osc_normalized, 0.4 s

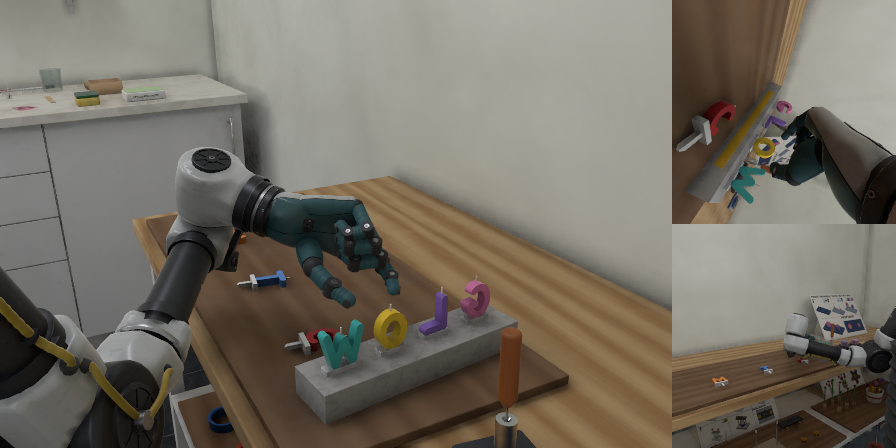R 341 -462 100, -74 -57 -37, 62 -78 -3, 25, tips 15 19 124, 15 74 126, 7 44 68, -10 41 59, -22 41 53. Base. Camera -251 -514 399, 93 13 -35, 13 -99 -3

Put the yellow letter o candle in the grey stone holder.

[-0.069, 0.183, 0.267, 0.000, 0.000, 0.000, 0.49, 0.000, 0.000, 0.000, 0.000, 0.000, 0.000, -0.006, -0.001, 0.033, 0.001, -0.005, 0.040, 0.004, -0.008, 0.032, 0.000, 0.000, 0.000]
